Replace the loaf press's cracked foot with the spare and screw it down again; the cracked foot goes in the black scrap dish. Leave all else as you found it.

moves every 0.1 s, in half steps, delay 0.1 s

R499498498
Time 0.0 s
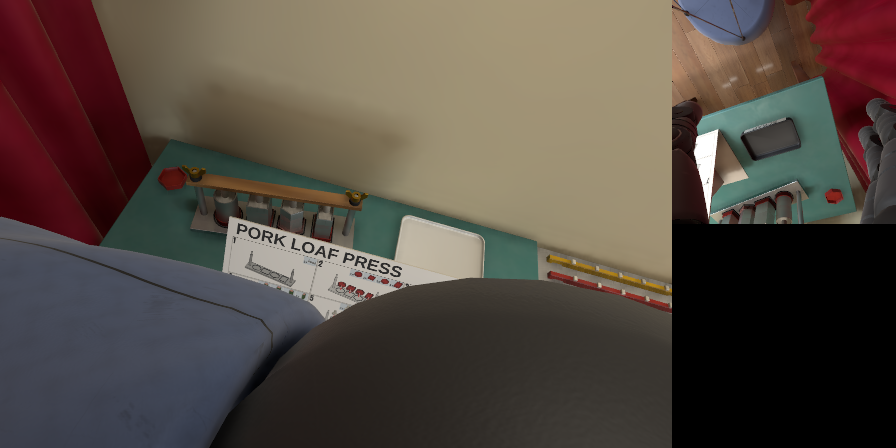C556 R414636295500600500420500560152t500408677i515590678m485590678e512523245

R499494498
R499484498e501488502
R497470499e501472502
R497458499e501460502
R499450498e502456499
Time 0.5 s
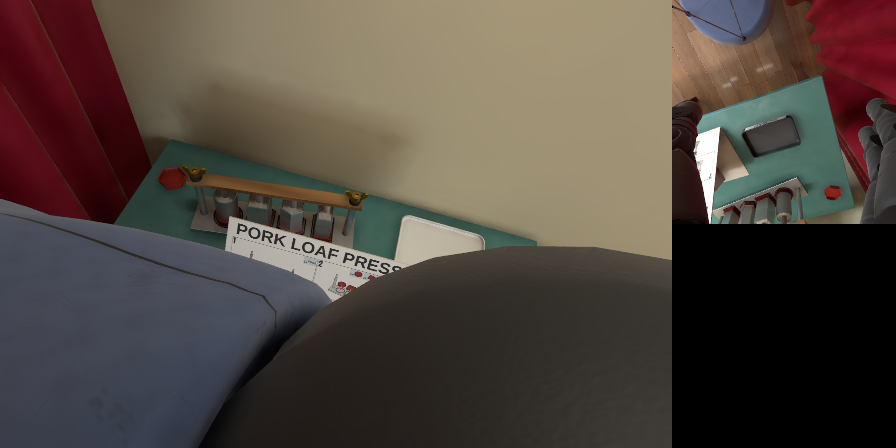C556 R414631295500600500420500560152t500408677i515590678m485590678e512518245

R499446498e503454496
R499448498e501456497
R498456496e501460502
R499458498e501460502
R499460498e502460504
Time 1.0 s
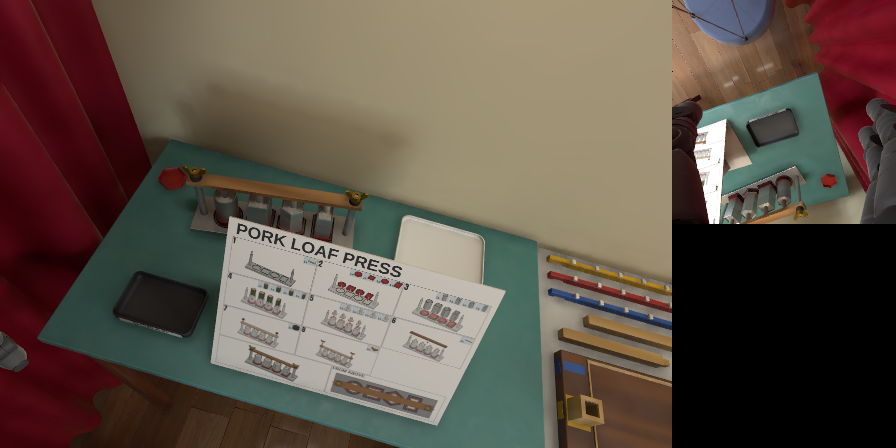C556 R414619295500600500420500560152t500408677i515590678m485590678e512508244

R497456499e501458502
R496454497e501458502
R499454498e503458501
R499456498e503458501
R499458498e501460502
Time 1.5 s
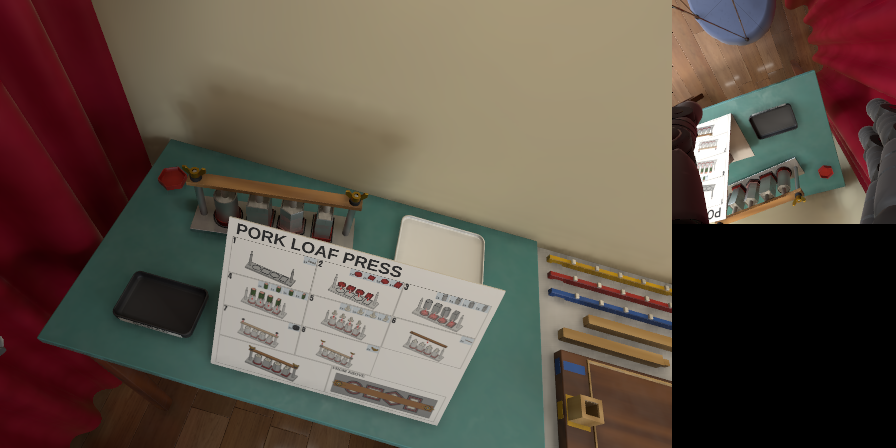C556 R414608295500600500420500560152t500408677i515590678m485590678e512497244

R499462498e502462504
R499472498e502466508
R497484499e501480506
hold
hold
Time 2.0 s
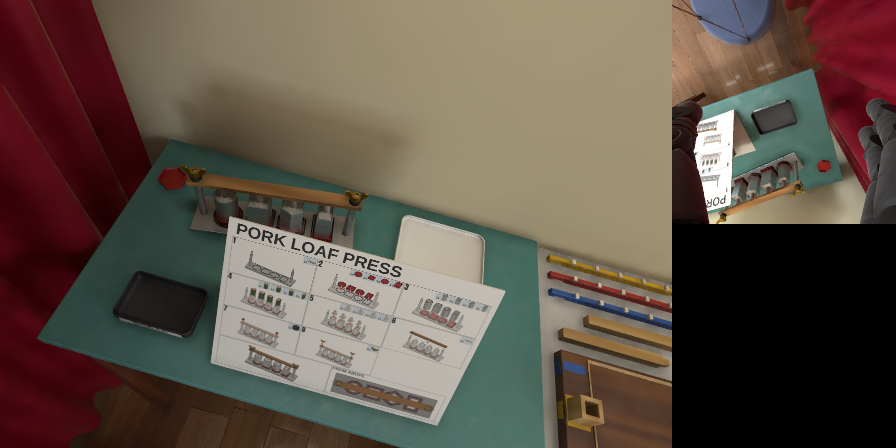C556 R414601295500600500420500560152t500408677i515590678m485590678e512488245

R499496498
hold
Rt500501500i500499500m500499500
R514496497t500510500i500490500m500490500
R539492498t500512500i500488500m500488500
R566488498t500511499i500489499m500489499
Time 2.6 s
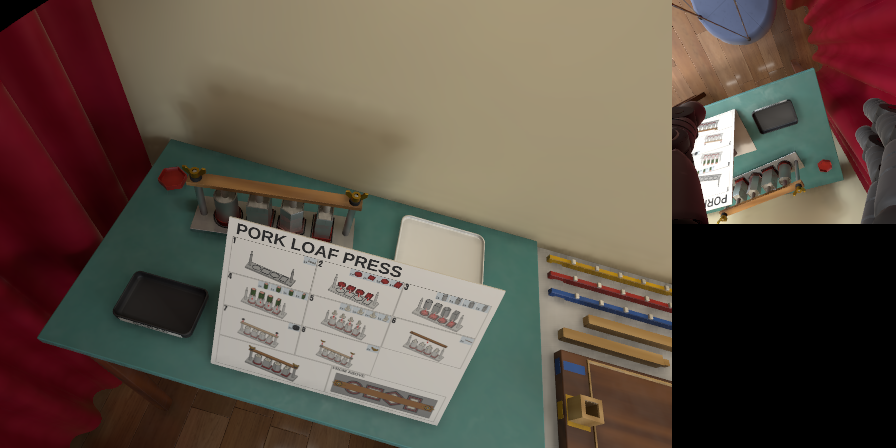C556 R417601295500600500420500560147t500414677i515584679m485584679e513488245

R589486498t500508499i500490499m500490499
R604484497t500507500i500489500m500489500e582492458
R609482498t500506500i500488500m500488500e583490451
R609482498t500506500i500488500m500488500e580492450
R606482497t500507500i500488500m500488500e576494450
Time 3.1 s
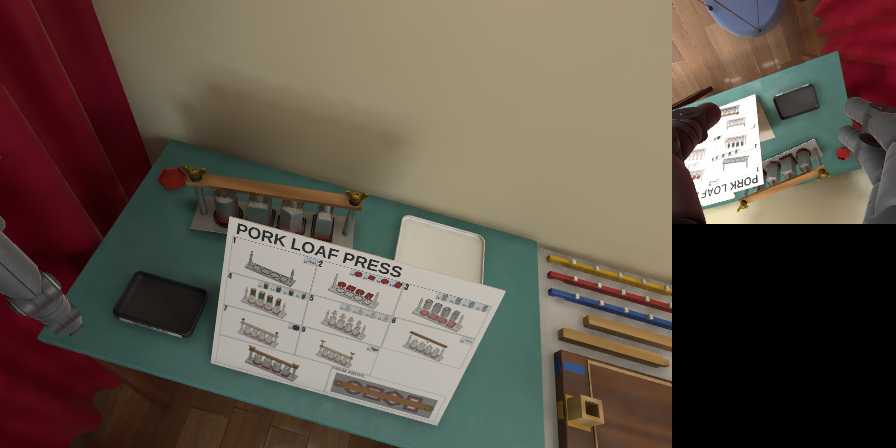C556 R445597295500600500420499560114t500428677i515564678m485564678e537486233

R607482499t500508500i500488500m500488500e572496448
R607484499t500508500i500488500m500488500e569498445
R607484499t500509500i500488500m500488500e563498443
R608482501t500509500i500488500m500488500e559498443
R608482501t500510500i500488500m500488500e554498443
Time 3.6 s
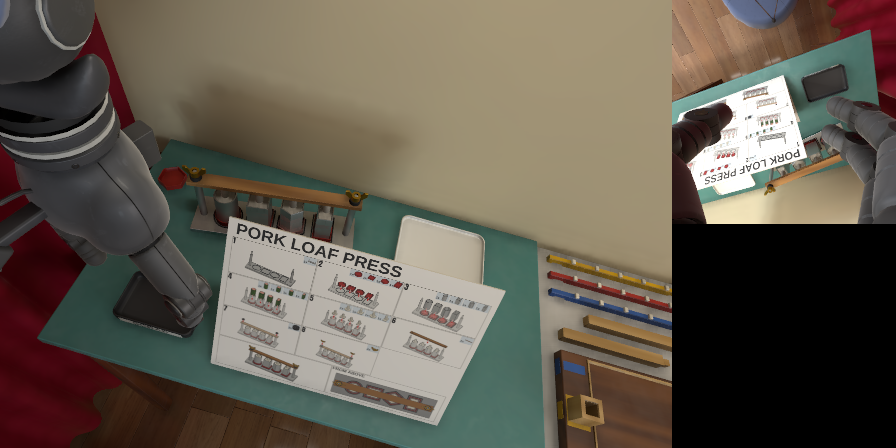C556 R475593294499600500420499560084t500441677i515547678m485547678e555486218

R606482500t500510500i500488500m500488500e550500443
R607482499t500510500i500488500m500488500e548500444
R607482499501500497500t500512500i500495500m500495500e543500444
R607484499t500512500i500495500m500495500e538502447
R606484500t500512500i500498500m500498500e534502451
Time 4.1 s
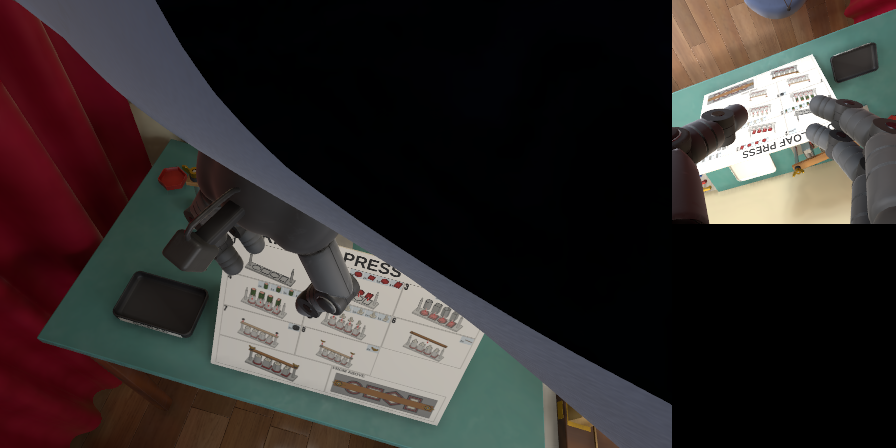C556 R502589294499600500420499560056t500455677i515534678m485534678e566486206

R606482502t500501500i500498500m500498500e530502453
R606480502t500506499i500493499m500493499e527502455
R607482499t500505500i500499500m500499500e524504459
R607482499t500509498i500495499m500495499e519502463
R606482502t500502500i500503500m500503500e497484459
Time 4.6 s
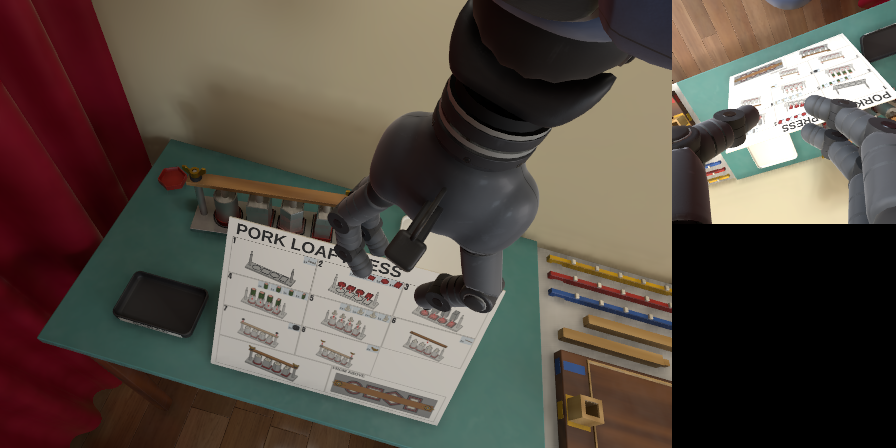C556 R534585294499600500420499560039t500467676i515529678m485529678e576487191

R606482502e486476460
R606480500e494486470
R607482499e505498479
R604482501e507502487
R598484502e505502493
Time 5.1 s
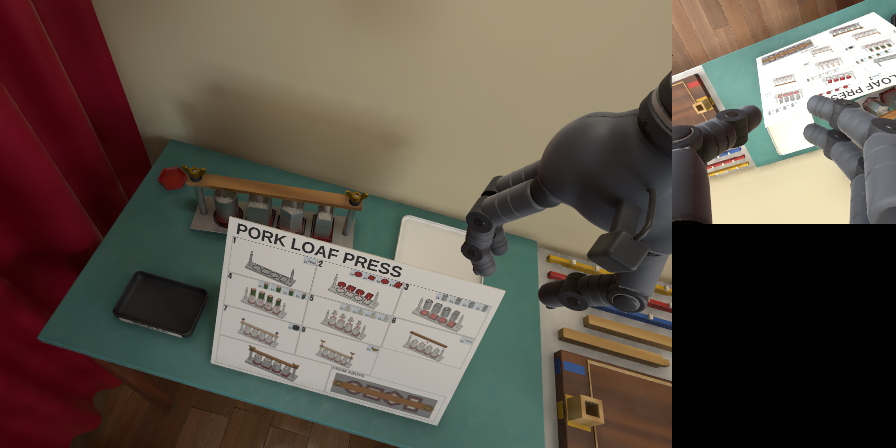C556 R561581294499600500420499560042t500467676i515531678m485531678e576484183

R579486500e501502497
R556488501
R530490501
hold
hold
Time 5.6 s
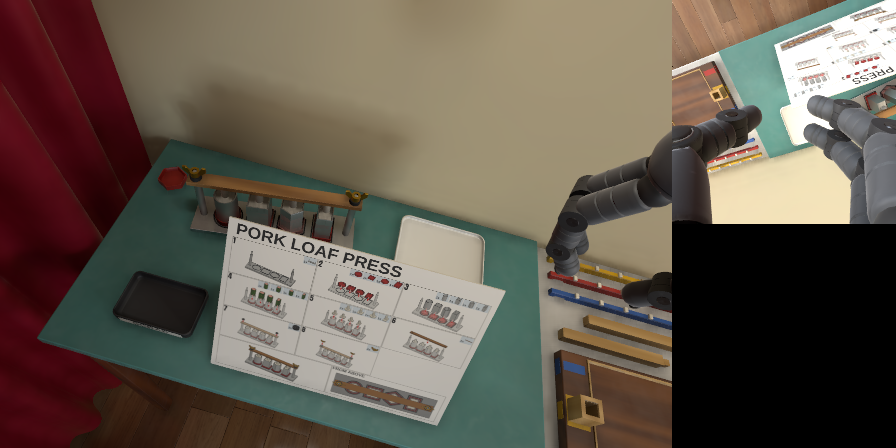C556 R577579294499600500420499560042t500467676i515531678m485531678e576485182

hold
hold
hold
R494496501
hold
R493496499
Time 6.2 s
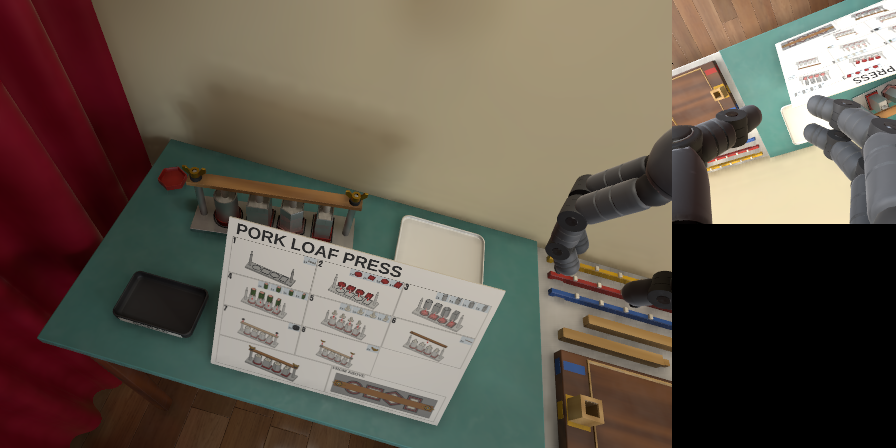C556 R577579294500600500420500560042t500467676i515531678m485531678e576484182

hold
hold
B500500501
B502500508
B504499521
B507498536
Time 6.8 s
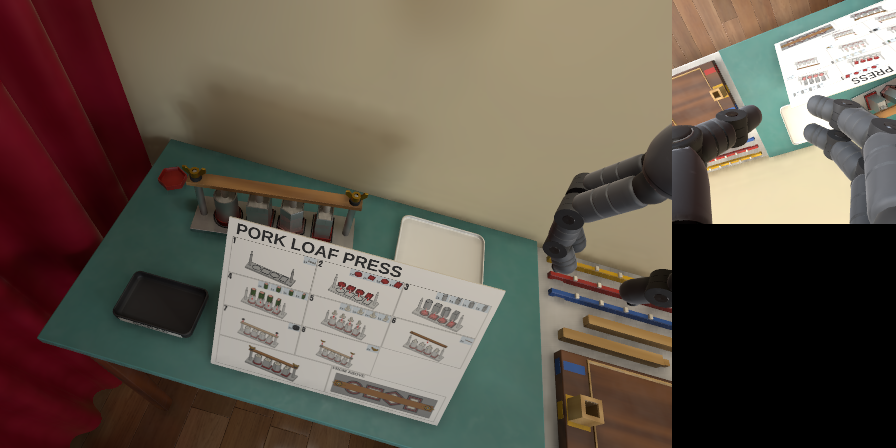C556 R576578295500600500420500560042t500467676i515531678m485531678e576484183

B510498550
B513498561
B515497569
R496496499 B515497573
B515497574
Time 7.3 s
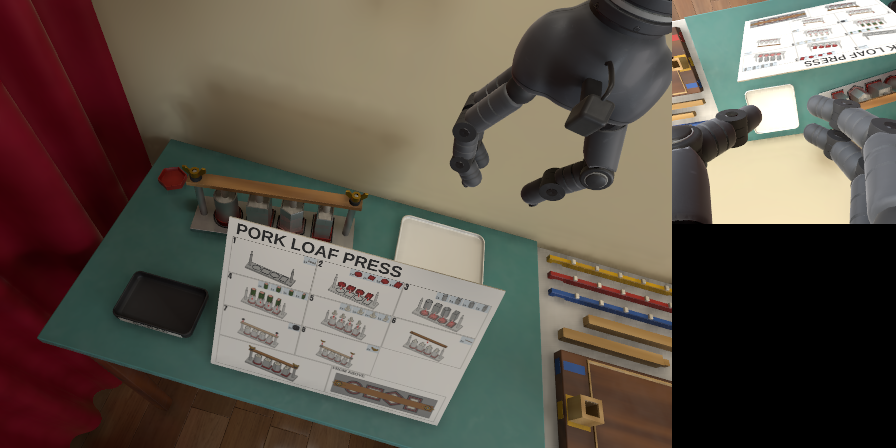C556 R555579324500600500410500543042t500467676i515531678m485531678e576484214

B514498570
B513498563
B511498553
B509498541
B506499526
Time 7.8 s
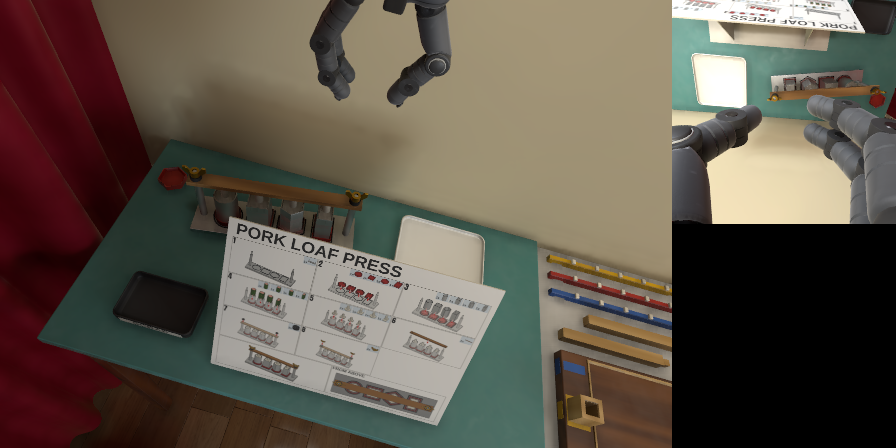C556 R521578354500600500402500521042t500467676i515531678m485531678e568484252

hold
hold
hold
hold
hold
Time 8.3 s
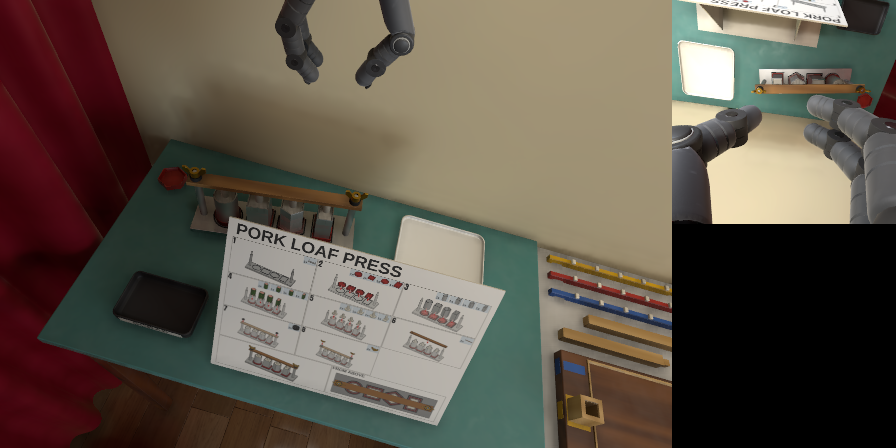C556 R514578358500600500401500516042t500467676i515531678m485531678e566484259

R496498500 E497501
E479509
E449522
E418536
R498498498 E400544
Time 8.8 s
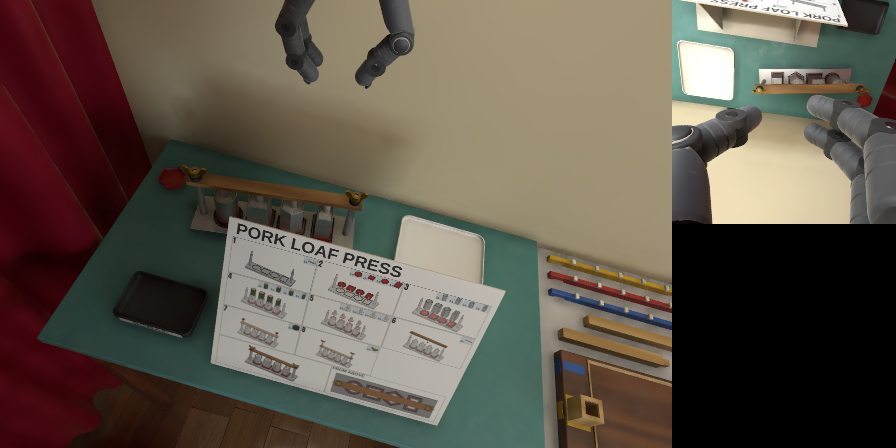C556 R514578358500600500401500516042t500467676i515531678m485531678e566484259

E402543
E426533
hold
hold
hold
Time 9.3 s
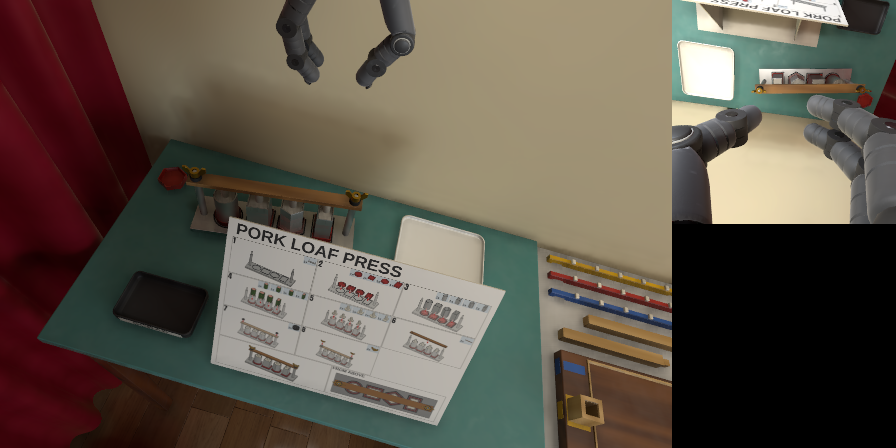C556 R514578358500600500401500516042t500467676i515531678m485531678e566484259

hold
hold
hold
hold
R501516502500486500500
R507540505500470500500
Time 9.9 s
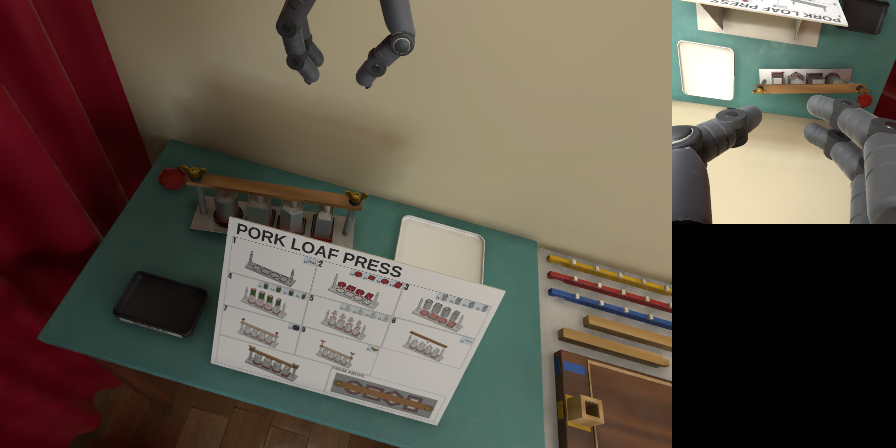C556 R514579359500600500401500515042t500467676i515531678m485531678e566484259

R515564510500456500500
R518576515502446499500
R521586516502438499500e535546537
R521592516500436500500e543556542
R522594518500434500500e549568546
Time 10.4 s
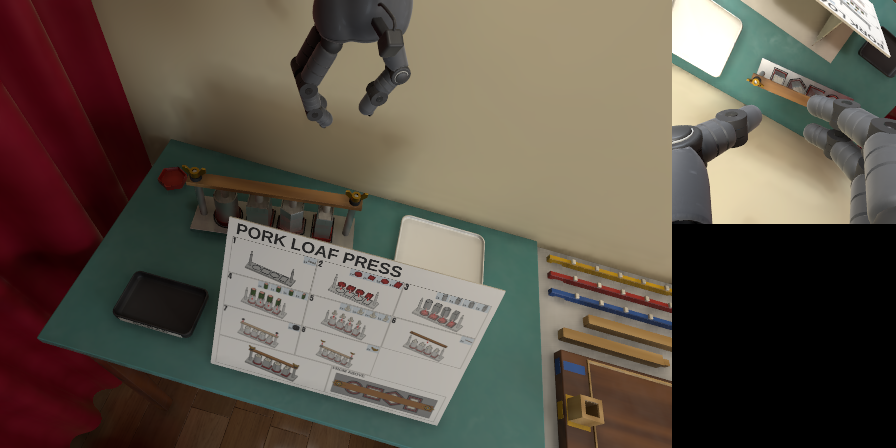C556 R520601363500600499407500463042t500467676i515531678m485531678e573494267

R522594518502434499500e544566544
R521594516502434499500e545572543
R520592514503434501500e536564539
R521592516501434502500e533566538
R522590515502434499500e531568538
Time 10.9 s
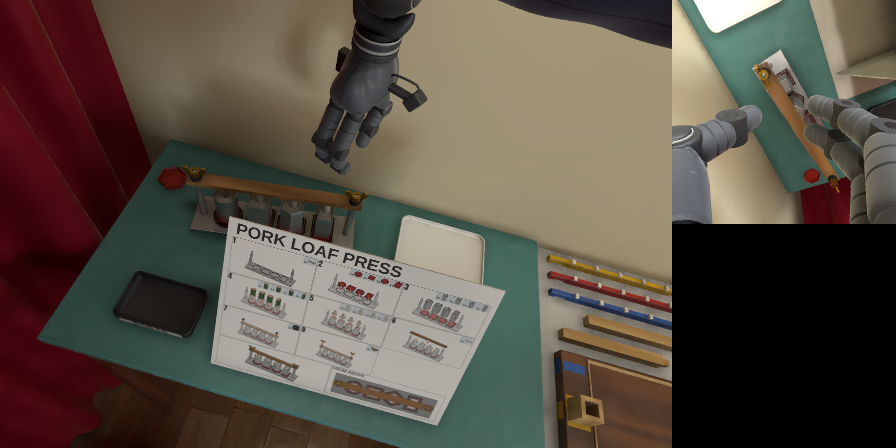C556 R525624367500600500440500420042t500467676i515531678m485531678e581508276

R521586516502438499500e530568536
R517578513502444499500e530568533
R513560511502456499500e523554524
R510544506500468500500e512534516
R503520501500482500500
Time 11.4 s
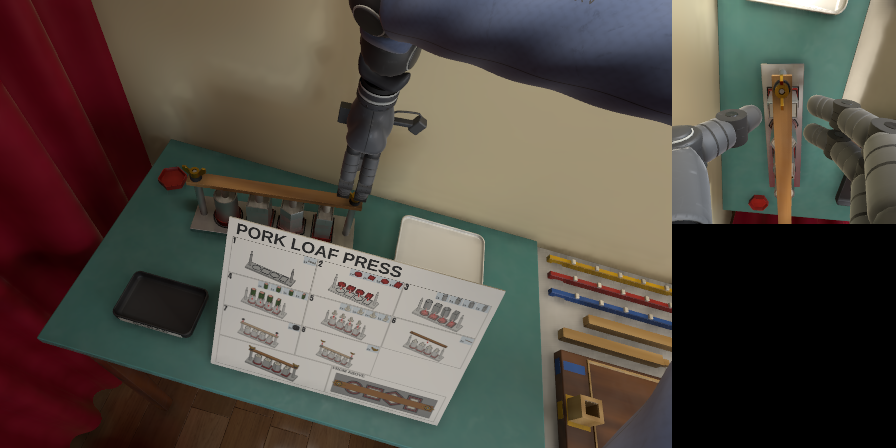C556 R531645372500600500486500401042t500467676i515531678m485531678e588523284

hold
hold
hold
hold
hold
R498496501
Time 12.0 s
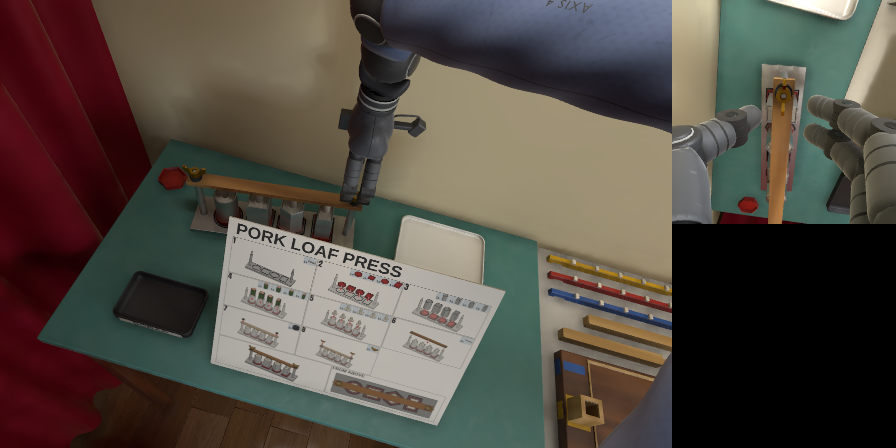C556 R531647372500600500491500400042t500467676i515531678m485531678e588525285

hold
hold
hold
R505500476
R513506454
R518512435
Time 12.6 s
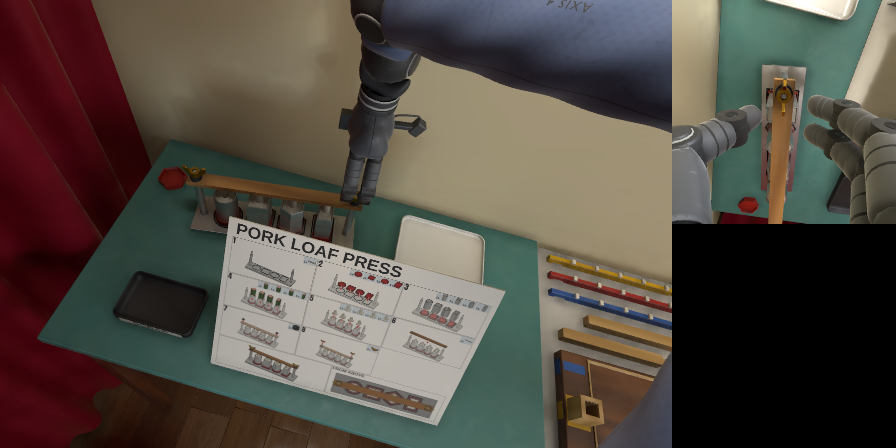C556 R532647369500600500491500400042t500467676i515531678m485531678e592525282

R519518432e561540465
R513530454e552550482
R507538484
R512524514
R521506532
